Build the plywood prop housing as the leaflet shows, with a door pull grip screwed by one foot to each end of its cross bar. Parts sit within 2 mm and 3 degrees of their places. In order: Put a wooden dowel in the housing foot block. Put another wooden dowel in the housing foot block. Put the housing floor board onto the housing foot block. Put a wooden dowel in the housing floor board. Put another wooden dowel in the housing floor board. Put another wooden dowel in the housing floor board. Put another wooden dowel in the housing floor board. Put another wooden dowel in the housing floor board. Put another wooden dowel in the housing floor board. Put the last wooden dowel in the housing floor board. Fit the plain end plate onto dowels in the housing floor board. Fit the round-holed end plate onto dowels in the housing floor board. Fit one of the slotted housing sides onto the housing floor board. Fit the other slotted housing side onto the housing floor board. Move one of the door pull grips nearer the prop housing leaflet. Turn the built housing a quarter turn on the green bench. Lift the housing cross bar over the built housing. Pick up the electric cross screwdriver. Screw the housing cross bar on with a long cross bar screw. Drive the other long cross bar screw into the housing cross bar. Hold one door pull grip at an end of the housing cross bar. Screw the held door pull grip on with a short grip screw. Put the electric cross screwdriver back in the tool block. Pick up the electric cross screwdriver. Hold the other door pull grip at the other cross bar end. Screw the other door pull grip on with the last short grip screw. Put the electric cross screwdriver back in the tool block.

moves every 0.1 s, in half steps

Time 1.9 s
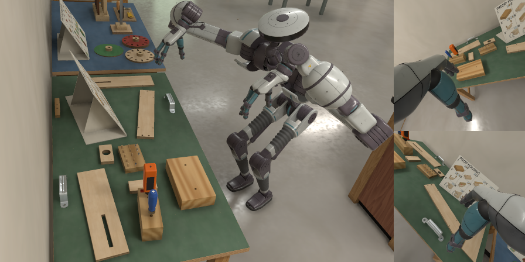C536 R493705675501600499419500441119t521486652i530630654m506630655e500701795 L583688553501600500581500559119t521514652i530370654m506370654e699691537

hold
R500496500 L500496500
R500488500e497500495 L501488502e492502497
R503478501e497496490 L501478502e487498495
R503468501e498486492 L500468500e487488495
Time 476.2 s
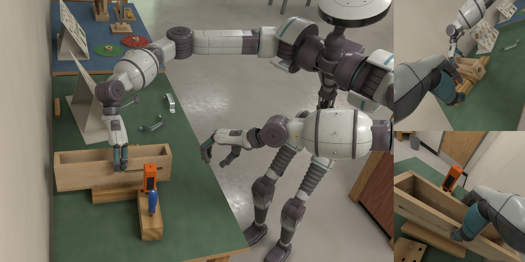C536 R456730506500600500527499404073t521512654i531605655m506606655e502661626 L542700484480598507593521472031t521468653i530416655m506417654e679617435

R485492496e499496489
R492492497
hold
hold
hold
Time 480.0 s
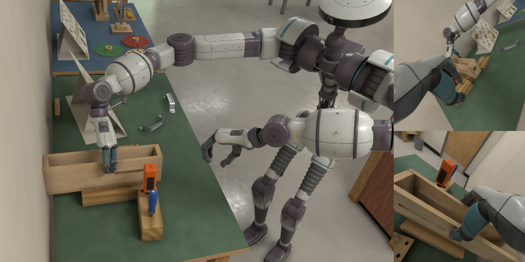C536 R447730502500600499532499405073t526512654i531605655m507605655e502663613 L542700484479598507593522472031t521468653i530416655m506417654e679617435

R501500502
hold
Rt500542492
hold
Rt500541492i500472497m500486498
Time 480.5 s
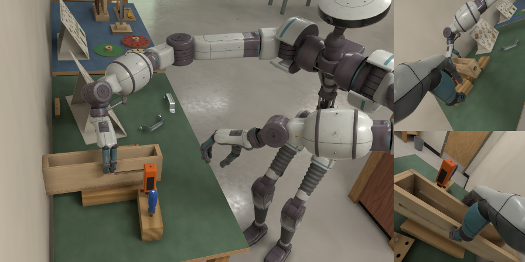C536 R447730502500600499532499405073t525512654i529605654m506605654e502663614 L542700484480598507593522472031t521468653i530416655m506417654e679617435

hold
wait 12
R496498500
R493498499
R490500498499502503500
R490500498
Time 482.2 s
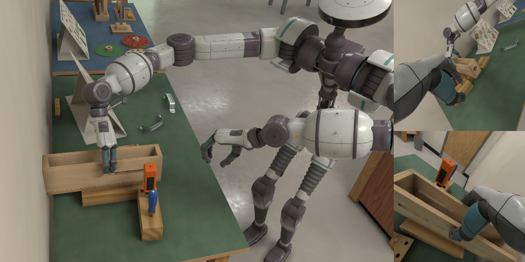C536 R447730502500600499532499405073t526512654i531605655m506605654e502663614 L542700484479598507593522472031t521468653i530416655m506417654e679617435

hold
R490500498
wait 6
Rm500487498
hold
hold
Rt497542492
hold
hold
hold
Ri498472496
hold
R493500499t498521498i499486499m500493499
R496498500t501500500i500500501m500499500
R498486501t500499500i500501500m500501500
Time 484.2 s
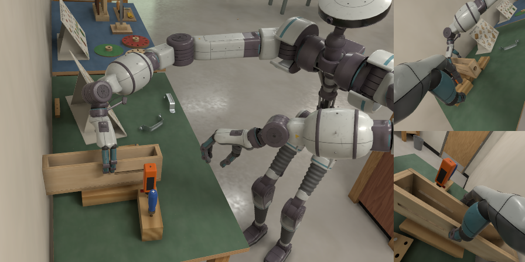C536 R447730502499600499532499405074t527511654i531606655m507605655e502663614 L542700484479598507593522472031t521468653i530416655m506417654e679617435

R498464501
R501442502t499500500i500500499m500501500
R504424503i500501500m500501500e496462511
R503416516t500496500i500504500m500505500e496458524
R498414538500502500500t498492499i499508500m500508500e494460547
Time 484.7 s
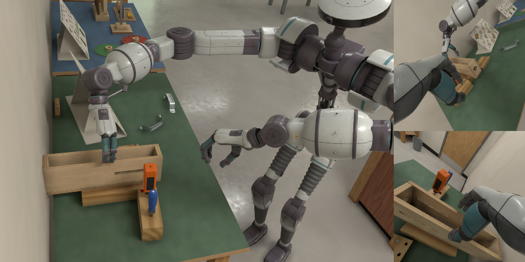C536 R446714503498600499531499405079t527509654i531609655m507608655e501655617 L542700484479598507593522472031t521468653i530416655m506417654e679617435

R494430567500508500500t496490500i499510500m499510500e494468576
R491446588499514498500t496491500i499510500m499510500e498474597
R490452600499518498500t497495500i499506500m499506500
R493460605499520498500t498498500i499501500m500502500
R491454602499520498500i500498500m500498500
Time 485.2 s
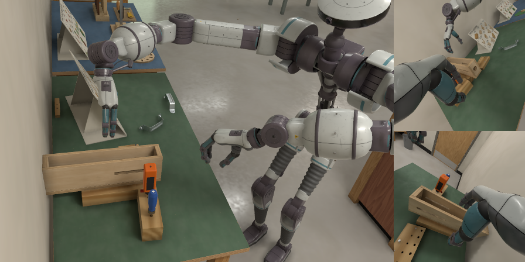C536 R444700525498600499519499402102t522498653i530621655m506620655e501649642 L542700484480598507593522472031t521468653i530416655m506417654e679618435

R490452600501520497500
R492452595501518497500e522478587
R493452592500514500500e519478577
R493456579500510500500e520484564
R495470560e513492540
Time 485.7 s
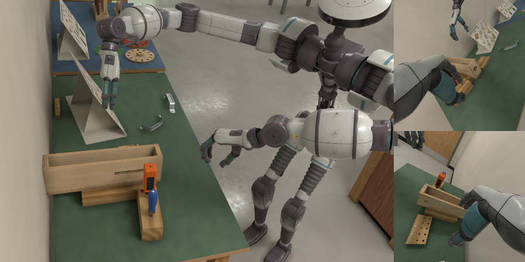C536 R442688547498600499505499400101t522497653i530619655m506618655e507645664 L542700484479598507593522472031t521468653i530416655m506417654e679618435

R496476533
hold
hold
R499500498
hold
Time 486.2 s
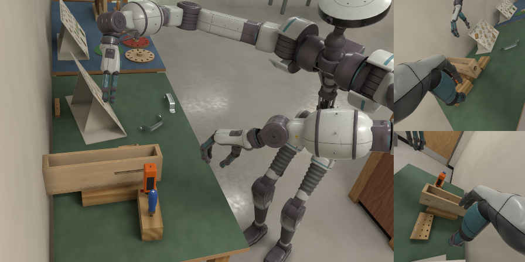C536 R442685553498600499504499400100t522497653i530619655m506618655e508644667 L542700484480598507593522472031t521468653i530416655m506417654e679617435

hold
hold
hold
R500500500
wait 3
B500499500
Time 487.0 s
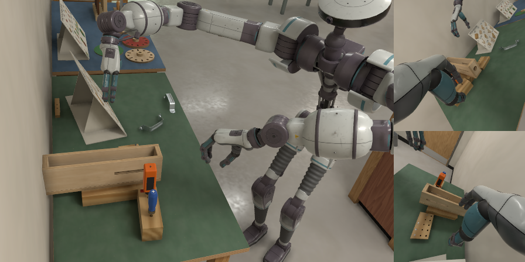C536 R442685553498600499504499400100t522497653i530619655m506618655e508644667 L542700484480598507593522472031t521468653i530416655m506417654e679617435

B499496500
B498493500
B498489500
B498486500
B497484500
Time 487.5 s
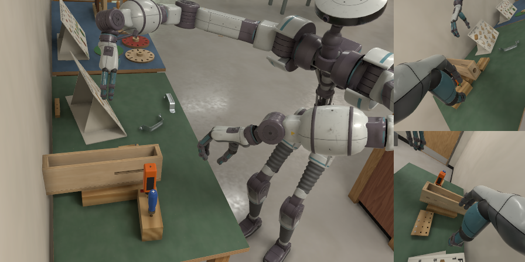C536 R439685557498600499504499400100t522497653i530619655m506618655e505644670 L539700488479598507593522472031t521468653i530416655m506417654e677617439

B496481500
B496478500
B495476501
B495474500
B494471500
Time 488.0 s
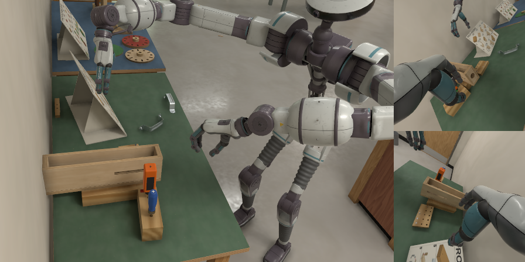C536 R432685568498600499504499400100t522497653i530619655m506618655e499644680 L532700498479598507593522472031t521468653i530416655m506417654e671617449

B494469500
B494467501
B494465500
R500500500 B493463500
B492462500
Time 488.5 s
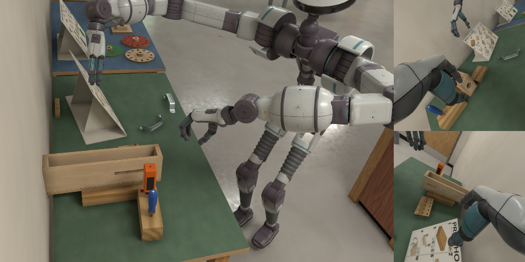C536 R422685582498600499504499400100t522497654i530619655m506618655e489644694 L522700513480598507593522472031t521468653i530416655m506417654e661617463

B492461500
B492460500
B493459501
B492458501
B492458500
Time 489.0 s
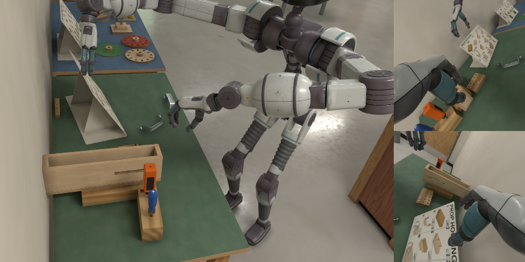C536 R410685600498600499504499400100t522497653i530619655m506618655e477644712 L510700531480598507594522472031t521468653i530416655m506417654e649617481

B492458500
B492459500
B492459500
B492459500
B493460501
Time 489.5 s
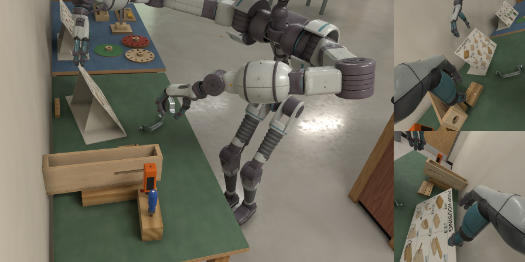C536 R398685618498600499504499400100t522497654i530619655m506618655e465644730 L498700549479598507594522472031t521468653i530416655m506417654e637617499

B493461501
B493462500
B493464500
B493466500
B493467500
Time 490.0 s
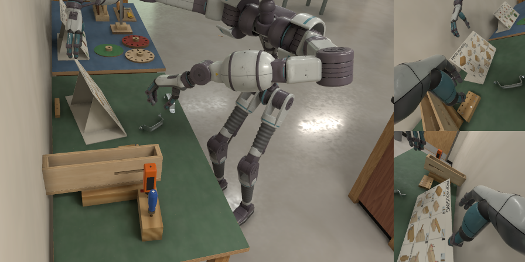C536 R387685634498600499505499400100t522497653i530619655m506618655e454644746 L488700565480598506594521472031t521468653i530416655m506417654e626617515

B494469500
B495471500
B495474500
B495476500
B496479501
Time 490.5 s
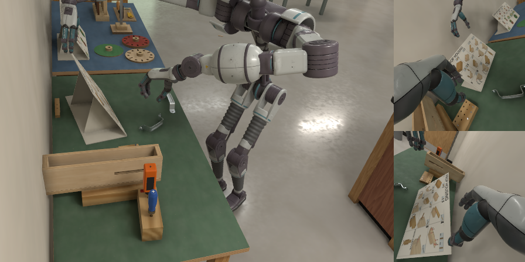C536 R380685645499600499505499400100t522497653i530619655m506618655e445644758 L480700576480598506594521472031t521468653i530416655m506417654e618617528

B497482500
B497485500
B497487500
B498490500
B499493500
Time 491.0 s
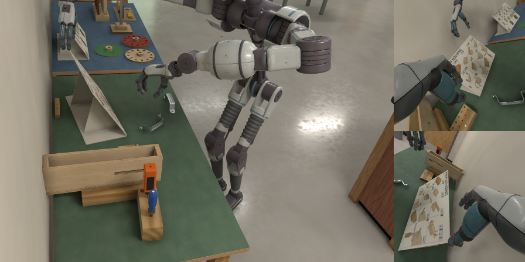C536 R376685651498600499505499400100t522497653i530619655m506618655e441644765 L476700582480598506594521472031t521468653i530416655m506417654e614617534

hold
hold
hold
hold
hold
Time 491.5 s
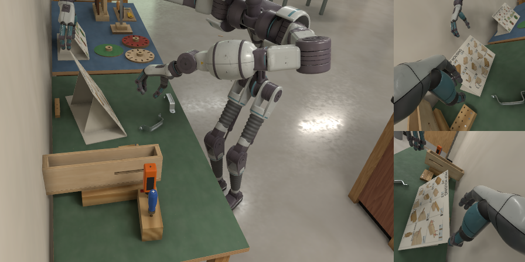C536 R376685651498600499505499400100t522497653i530619655m506618655e441644765 L476700582479598507594522472031t521468653i530416655m506417654e613617535

hold
hold
Rt521511502i500510497m500504500
Rt556543494i503530489m500518499
Rt571576473i505544478m500543493
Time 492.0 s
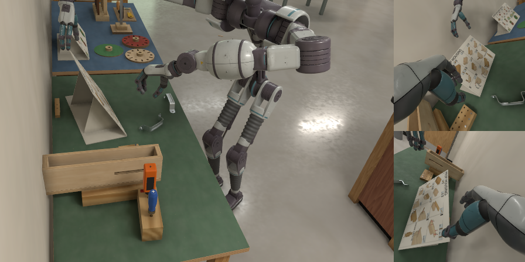C536 R375685652498600499505499400094t559519654i532637649m506629655e440644765 L476700583480598507594522472031t521468653i530416655m506417654e613617535

Rt549599450i506541475m500555481
Rt502593444i504526480m501546477
Rt480560461i502512489m501524483
Rt477527484i502509490m500512489
Rt487509496m500507493
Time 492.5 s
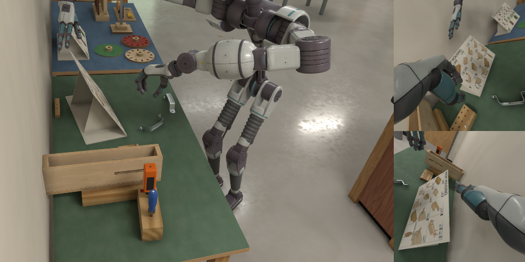C536 R375685652498600499505499400033t579624594i537673624m506683632e441644765 L476700583479598507594522472031t521468653i530416655m506417654e613617535

Rt493503500
Rt496502500m500504497
Ri500501500m500502498
Rt500501498
hold
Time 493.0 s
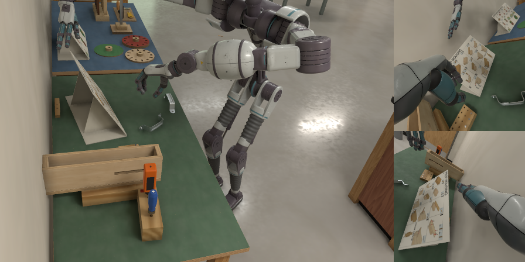C536 R375685652498600499505499400035t573628592i538678619m506689626e441644765 L476700583479598507594522472031t521468653i530416655m506417654e613617535

hold
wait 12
R495488518502502499500
R489478541504504500500
R485472570509506500500
R483476590511508499500
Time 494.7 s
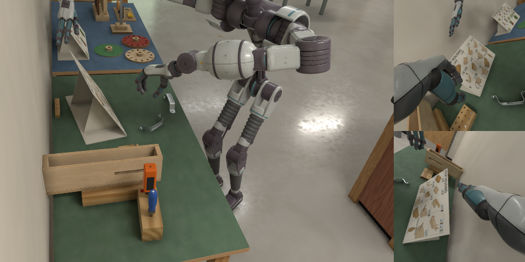C536 R374682657498600501503501400035t573628591i538678619m506689625e442643769 L476700582479598507594522472031t521468653i530416655m506417654e613617535

R484492601509506500500
R486512604508506498500
R487532602508504498500
R485540598506502499500e527504551
R486550595504502500500e526502550
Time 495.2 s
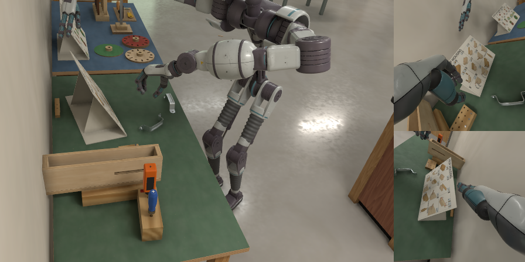C536 R369685686499600509498509400035t573628591i538678619m506689625e448644782 L476700583479598507594522472031t521468653i530416655m506417654e613617535

R484554592
R479566581
R476578565
R476594538498500501500
R478604515497502499500
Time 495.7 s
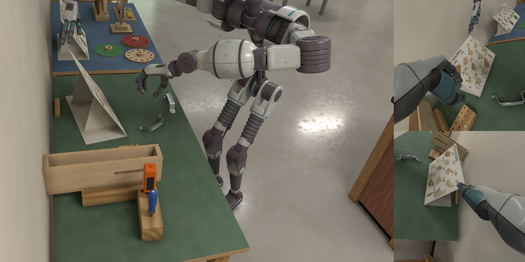C536 R364704704499600509497509400035t573628591i538678620m506689625e452647790 L476700583479598506594522472031t521468653i530416655m506417654e613617535

R483608497496502500500
R489608487
R494606483496500502500
R497606479496500500500e489520477
R499606476494502501500e489520477
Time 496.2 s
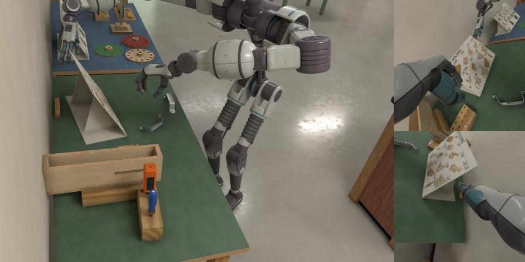C536 R362732701500600506496506400035t573628591i538678620m506689625e450653785 L476700583479598506594522472031t521468653i530416655m506417654e613617535

R501600471494502501500
R503584474494502501500
R503562474
R502540481496502502500
R503524488
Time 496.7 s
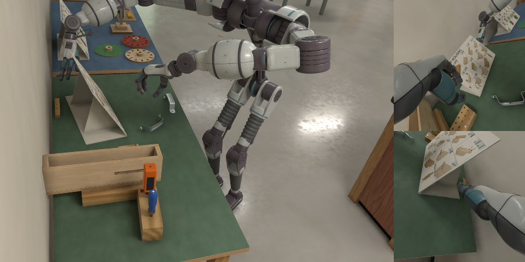C536 R362751694501600501494501400035t573628591i538678620m506689625e447659779 L476700583480598506594521472031t521468653i530416655m506417654e613617535

R502512495
R501504497498500501500
R501502497
R500502500
hold
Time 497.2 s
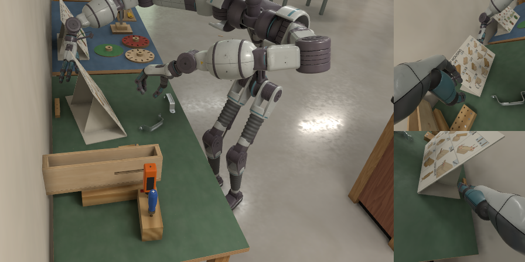C536 R362753693500600500494500400035t573628591i538678620m506689625e447660778 L476700583479598507594522472031t521468653i530416655m506417654e613617535

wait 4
R499500498
hold
hold
hold
R499510485
R500518467500498500500
R497526453
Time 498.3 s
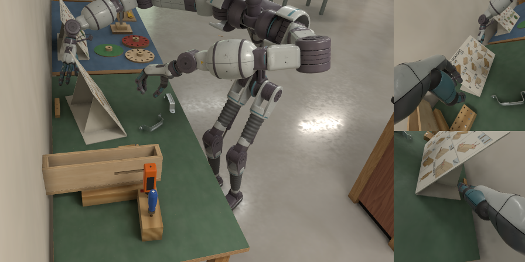C536 R362755690500600500495500400035t573628591i538678620m506689625e446661776 L476700583479598506594522472031t521468653i530416655m506417654e613617535

R495528449500498500500
R495528449500496500500e483514455
R496526451e486512458
R498524454499496503500e485514459
R500526462
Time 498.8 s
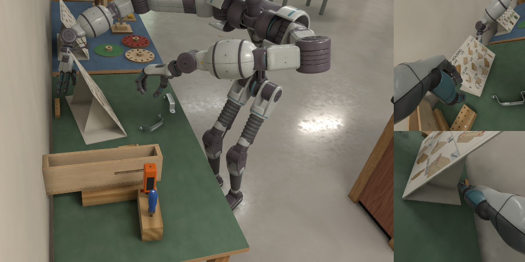C536 R361762676500600500498500400035t573628591i538678620m506689625e442665765 L476700583479598506594522472031t521468653i530416655m506417654e613617535

R501526471500498500500
R502522477500498500500
R500512487
hold
hold
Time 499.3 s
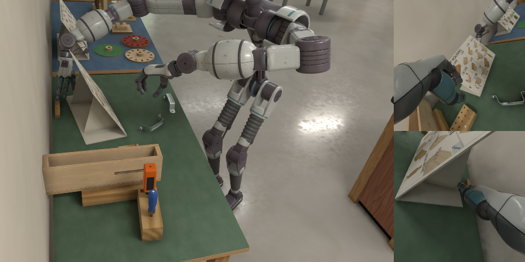C536 R362766672500600500499500400035t573628591i538678620m506689625e441668760 L476700583480598507594521472031t521468653i530416655m506417654e613617535

hold
hold
R500504500
R500508500
R500510500
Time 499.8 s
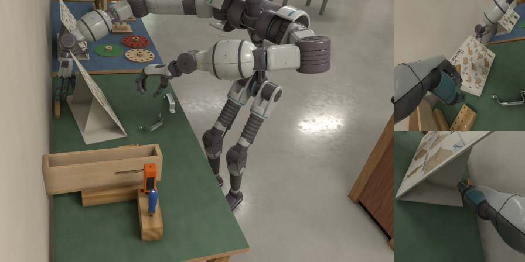C536 R362767672500600500499500400035t573628591i538678620m506689625e441668760 L476700583479598507594522472031t521468653i530416655m506417654e613617535

R500508500
R500508500
R500508500
R500510500
R500508500m500500501
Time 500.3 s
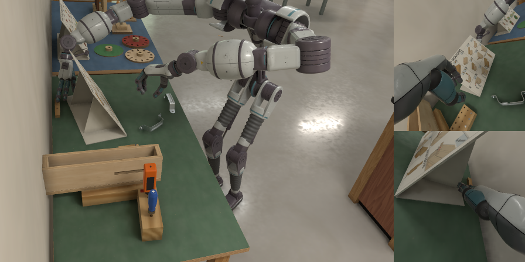C536 R362769672500600499499499400035t573628591i538678620m506690624e441670759 L476700583479598507594522472031t521468653i530416655m506417654e613617535

R500510500
R500510500
R500510500m500499502
R500498500m500497503
Rm500496504
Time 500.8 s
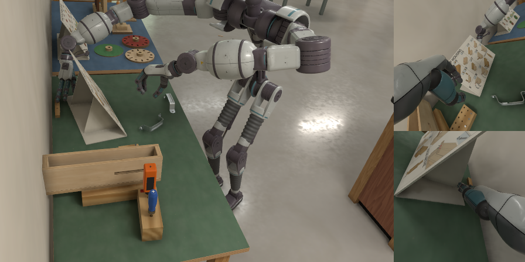C536 R362769672500600498499498400036t573628591i538678620m506691625e441670759 L476700583480598507594522472031t521468653i530416655m506417654e613617535

hold
hold
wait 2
R500506504
R499508512504500500500m501497503
R501506524504504500500m501497504
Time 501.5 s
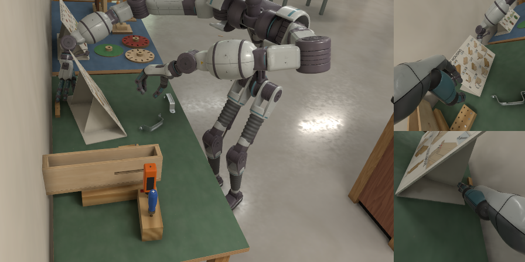C536 R362770673500600500498500400036t573628591i538678620m506692623e441670760 L476700583479598507594522472031t521468653i530416655m506417654e613617535

R500504538504508498500
R499504545504512498500
R501504544504512498500m500494507
R501504544503510501500
R499504545503510501500m499494507
